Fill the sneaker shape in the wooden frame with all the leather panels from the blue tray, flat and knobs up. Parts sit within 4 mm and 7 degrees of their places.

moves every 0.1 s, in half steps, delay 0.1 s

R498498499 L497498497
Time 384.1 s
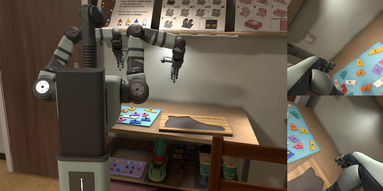C516 R546578613500600500504499600081t513490603i518589604m503590605r489590602e491513569 L468567638500600500496500400080t513510603i518411604m503411605r489410602e413517572

hold
Ri501500500r500491501
Rm501500500r500464495
Ri502500500m502500500r502446473
Rr502456456
Rr502480460
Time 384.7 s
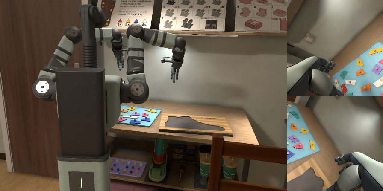C516 R546578613500600500504500600081t513490603i519589604m504590605r489566601e491513569 L468566638500600500496500400080t513510603i518411604m503411605r489410602e413517572

hold
hold
Rr500500498 L498500499
R497500497r500500499
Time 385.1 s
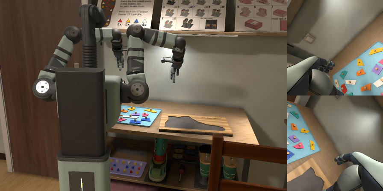C516 R546578613500600500504500600081t513489603i520589604m505590605r491534557e491513569 L468566638500600500496500400080t513510603i518411604m503411605r489410602e413517572

Re502494506 Le500494506
Re504486511 Le497486509
Re505480515 L497500497e495478512
Re507478517 Le494476514
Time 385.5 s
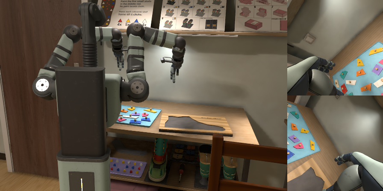C516 R546578613500600500504500600081t513489603i520589604m505590605r491534556e491511569 L468566638500600500496500400080t513510603i518411604m503411605r489410602e412515573

Re508474519 Le495472516
Re508474519 Le497472518
Re510474518 Le497474518
Re509478516 Le498476515
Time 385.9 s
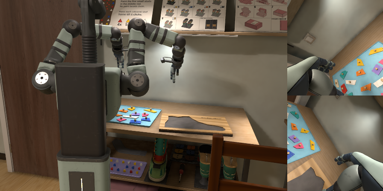C516 R546578613500600500504500600081t513489603i520589604m505590605r491534556e492506573 L468567638500600500496500400080t513510603i518411604m503411605r489410602e411509576

R497498497e508480514 Le500480513
R497496497e505486511 L498498499e500486508
Re504492507 L499496496e502492506
L499498496e501498502
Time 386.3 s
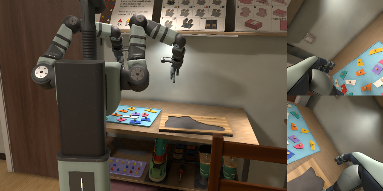C516 R546578613500600500504500600081t513489603i520589604m505590605r491534556e494501575 L468567638500600500496500400080t513510603i518411604m503411605r489410602e410504579

hold
hold
hold
B501502500
B505511502
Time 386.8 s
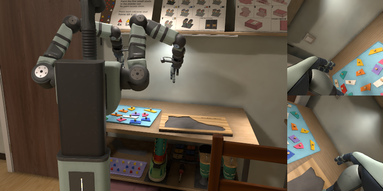C516 R546578613500600500504500600081t513489603i520589604m505590605r491534556e494501576 L468567638500600500496500400080t513510603i518411604m503411605r489410602e410504579

R498498499 L496498499 B510525505
B515538508
B519548510
B521552511
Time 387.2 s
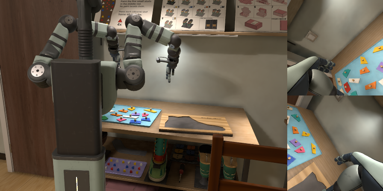C516 R537579618500600501503499600081t513489603i520589604m505590605r491534556e483501581 L458567642500600500498500400080t513510603i518411604m503411605r489410602e399504583

B521552510
B519546509
B515537507
B509524505
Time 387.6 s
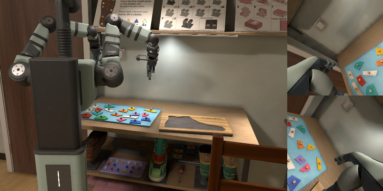C516 R512578630501600500500500600081t513489603i520589604m505590605r491534556e460501592 L433567652501600500500500400080t513510603i518411604m503411605r489410602e376504591

B504510503
hold
hold
hold
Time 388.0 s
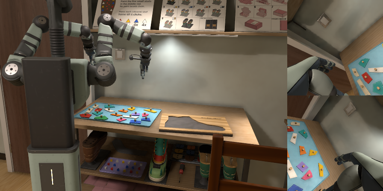C516 R502578634501600500499500600081t513489603i520589604m505590605r491534556e453501594 L422566655501600500502500400080t513510603i518411604m503411605r489410602e369504593

hold
hold
hold
hold
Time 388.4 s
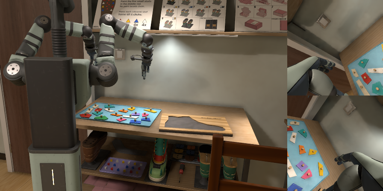C516 R504578634500600500499500600081t513489603i520589604m505590605r491534556e453501595 L424567655500600500502500400080t513510603i518411604m503411605r489410602e369504593

hold
hold
R490502501500496500500t500502501i500496501m500498500 L491498497
R478506505500490500500t500505501i500492501m500495500 L480498496
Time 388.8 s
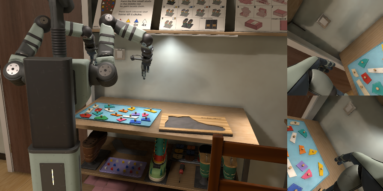C516 R504578634500600501499499600081t513489603i520589604m505590605r491534556e454501595 L424567655500600500502500400080t513510603i518411604m503411605r489410602e370504593

R460516512500480500500t500508501i500490501m500492500e501498498 L463498495
R443526519500470500500t500510501i500489500m500490500e501498498 L447500491
R428534524500460500500t500510500i500490500m500489500e497508511 L432500489
R415542528500452500500t500511500i500489500m500489500e500510515 L421498488
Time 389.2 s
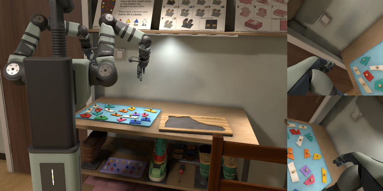C516 R498581637500600500488500599073t513496604i520579606m505583605r491534556e453500594 L419567655500600500502500400080t513510603i518411604m503411605r489410602e363502593

R408546534502448499500t500511500i500489500m500489500e500514521 L415498488
R406546535502448499500t500511500i500489500m500489500e494522529 L412498487
R406548533500446500500t500511500i500489500m500489500e499524530 L412498487
R404548534500446500500t500510500i500495500m500489500e499528532 L412500487
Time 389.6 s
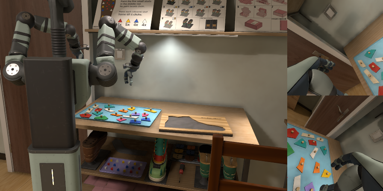C516 R477592645500600500449500586043t513510605i520564606m505568605r491534556e452504599 L399567652500600500502500400080t513510603i518411604m503411605r489410602e346500591

R406546535500446500500t500508500i500496500m500495500e491536538 L412500485
R406546535500448500500t500503500m500496500e493540540 L412498487
R406548535501448502500m500499500e499542538 L412498487
R406548535501448502500t500508498i500495499m500494499r500500499 L414498486
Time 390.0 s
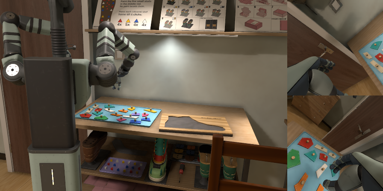C516 R459602652501600500422501562026t513520605i520558606m505559605r491534556e451511606 L383567650500600501502501400080t513510603i518411604m503411605r489410602e328501587

R408546534501448502500t500501500i500499500m500499500 L414498486
R410546534502448499500t500501500 L414498486
R414548533502450499500i500502500 L414500486
R418548531501452502500r500500501 L414500486
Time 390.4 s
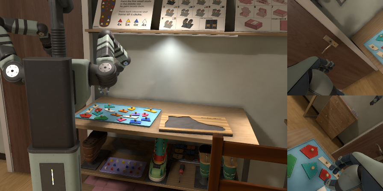C516 R436614662500600500402500522020t513523604i520555605m505556605r491534555e448523615 L361567648500600500502500400080t513510603i518411604m503411605r489410602e312505579

R425548529501456502500 L417498488
R435548526501462502500 L419498487e443542469
R444546521500468500500 L421498487
R453544518502472499500 L425498487
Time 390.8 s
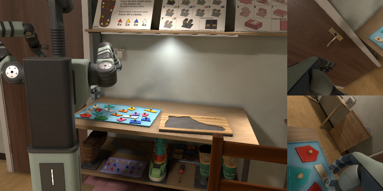C516 R418625668500600499401500488022t513522604i520556605m505557605r491534556e447541623 L342567646501600500502500400080t513510603i518411604m503411605r489410602e298513571

R462538514502478501500 L440498489
R476530510501486502500 L456498493
R489520505501492502500 L475498493
R494512502502496501500 L490498495
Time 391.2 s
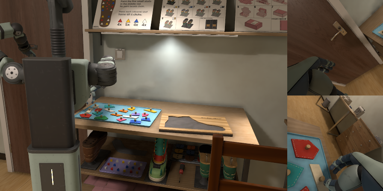C516 R410634672500600499404500472022t513522604i520557605m505557605r491534556e450560626 L328567644501600500502500400080t513510603i518411604m503411605r489410602e290520565

R497504497502498499500
hold
hold
R503498497 L502498499
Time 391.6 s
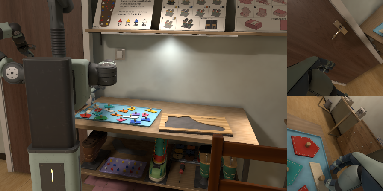C516 R409635673500600500405500470022t513522604i520557605m505557605r491534556e450563627 L327567644500600500502500400080t513510603i518411604m503411605r489410602e290521565

hold
hold
hold
hold
R502498493 L503496495
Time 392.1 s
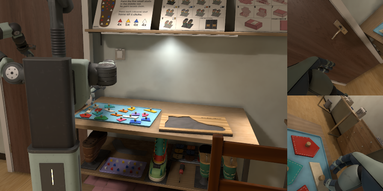C516 R409635673500600500405500470022t513522604i520557605m505557605r491534556e450563627 L326567644500600500502500400080t513510603i518411604m503411605r489410602e290521565

R503496491 L505496494
hold
hold
hold
